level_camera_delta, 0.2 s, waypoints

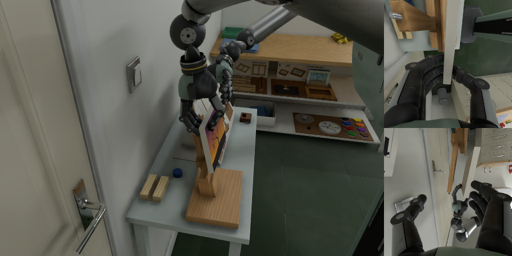R 54 411 852, -38 27 -88, 92 0 -40, 89, tips 0 -54 145, 23 53 147, 0 53 147, -23 53 147. L 34 392 619, 18 98 -4, 94 -19 -27, 10, tips 0 14 144, 23 -14 146, 0 -14 146, -23 -14 146. Base. Camera 727, 0 54 84, 100 0 0

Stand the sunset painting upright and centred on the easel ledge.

R500500500500500500501t500500500i500500500m500500500r500500500 L484514526497492496490t500481491i500512495m500512495r500510496 B500500500
